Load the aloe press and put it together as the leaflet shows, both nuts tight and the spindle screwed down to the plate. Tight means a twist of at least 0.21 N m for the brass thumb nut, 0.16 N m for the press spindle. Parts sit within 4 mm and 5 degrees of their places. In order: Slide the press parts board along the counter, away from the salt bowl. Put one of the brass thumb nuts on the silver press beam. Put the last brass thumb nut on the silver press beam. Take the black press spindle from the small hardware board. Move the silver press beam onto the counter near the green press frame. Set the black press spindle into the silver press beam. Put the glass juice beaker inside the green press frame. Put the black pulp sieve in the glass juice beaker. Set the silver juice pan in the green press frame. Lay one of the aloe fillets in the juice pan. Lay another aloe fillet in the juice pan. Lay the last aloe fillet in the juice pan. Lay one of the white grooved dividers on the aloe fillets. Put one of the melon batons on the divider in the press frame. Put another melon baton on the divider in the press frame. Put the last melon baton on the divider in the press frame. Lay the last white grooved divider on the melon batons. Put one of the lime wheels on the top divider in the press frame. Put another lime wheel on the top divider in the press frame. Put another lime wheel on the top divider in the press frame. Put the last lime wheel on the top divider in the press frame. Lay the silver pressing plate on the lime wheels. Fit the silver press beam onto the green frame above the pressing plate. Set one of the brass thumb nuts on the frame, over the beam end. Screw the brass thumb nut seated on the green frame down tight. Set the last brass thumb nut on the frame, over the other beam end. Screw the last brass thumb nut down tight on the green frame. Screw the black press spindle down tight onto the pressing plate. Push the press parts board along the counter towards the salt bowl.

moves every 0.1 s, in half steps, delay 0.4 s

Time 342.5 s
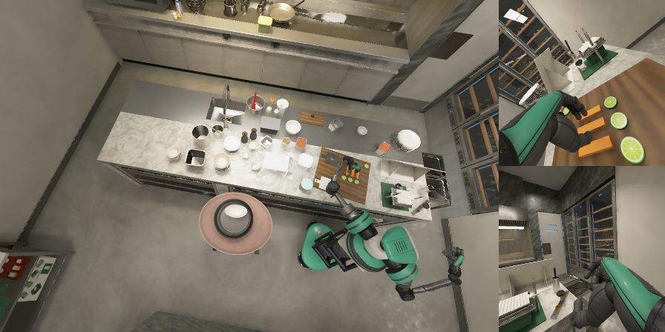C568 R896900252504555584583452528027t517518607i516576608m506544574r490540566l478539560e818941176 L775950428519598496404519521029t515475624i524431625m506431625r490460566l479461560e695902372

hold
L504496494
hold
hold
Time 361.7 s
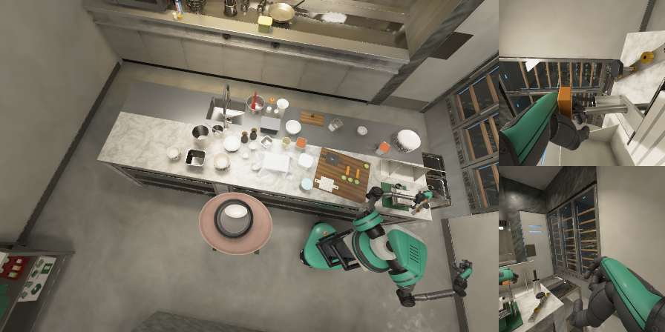C568 R907900234513555583586452518027t517518607i516576608m506544574r490540566l478539560e820941167 L907929371535564568407517532011t515465622i524437625m506442623r490456556l478458551e786910361

hold
L501504502
hold
L501502502
L500502500
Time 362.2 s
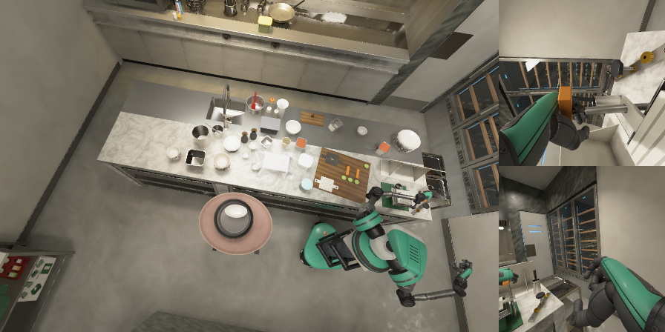C568 R907900234513555583586452518027t517518607i516576608m506544574r490540566l478539560e820941167 L907929371535564568407517532011t515465622i524437625m506442623r491456556l478458551e786910361

L498500501
hold
L500498500
hold
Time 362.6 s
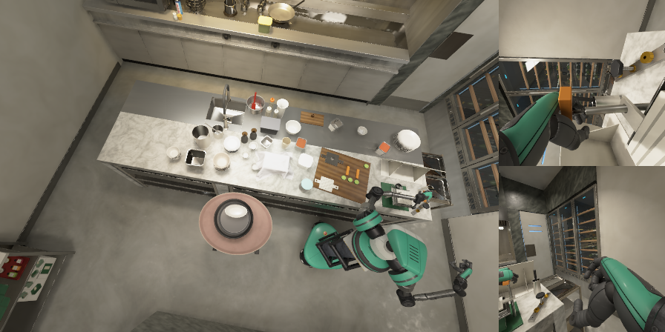C568 R907900234513555583586452518027t517518607i516576608m506544574r490540566l478539560e820941167 L907929371535564568407517531011t515465622i524437625m506442623r491456556l478458551e786910361

L500496500r499500500
L501496502
hold
L500496500t500502501m500496501r500501502l500501501
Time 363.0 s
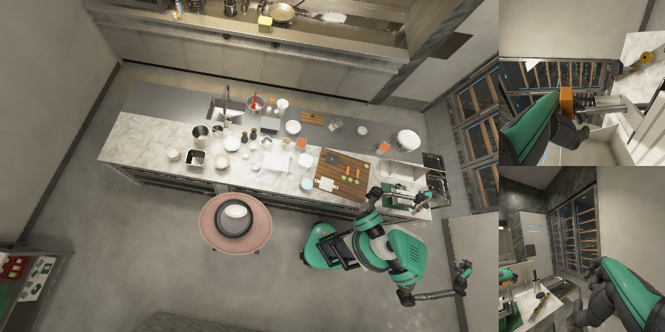C568 R907900234513555583586452518027t517518607i516576608m506544574r490540566l478539560e820941167 L907929371534564569406517531011t515465622i524437625m506442623r491456556l478458551e786910361

Lt500504502i500499500m500495502r500502506l501502505
Lt500504502m500495502r500501504l500501504
Lt500503501i500499500r500502505l500500504
Lt500502500r500501502l500501504
